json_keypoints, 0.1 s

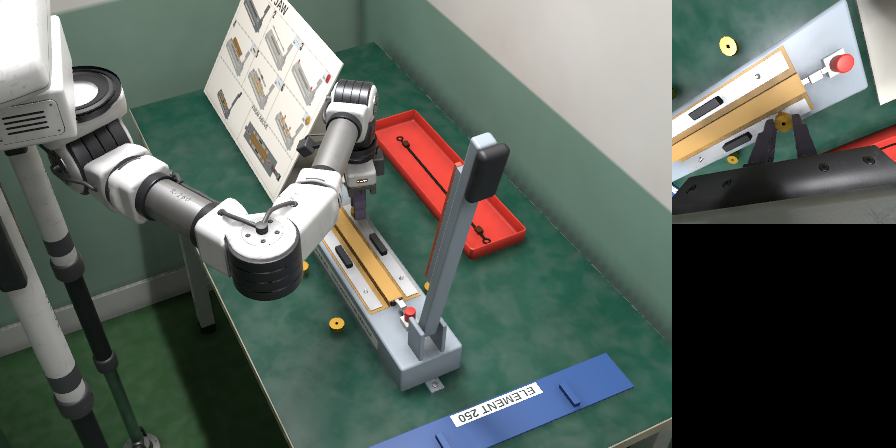R 652 -2 89, 1 0 -100, 12 99 0, 24. Base. Camera 359 -1028 1055, 17 71 -69, 96 -27 -3
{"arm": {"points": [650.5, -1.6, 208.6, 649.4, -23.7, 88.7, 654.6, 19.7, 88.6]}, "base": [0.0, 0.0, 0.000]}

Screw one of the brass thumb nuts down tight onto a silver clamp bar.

{"arm": {"points": [648.9, -2.3, 208.7, 638.0, -16.2, 88.7, 659.1, 12.4, 88.7]}, "base": [-0.1, 0.0, 0.000]}
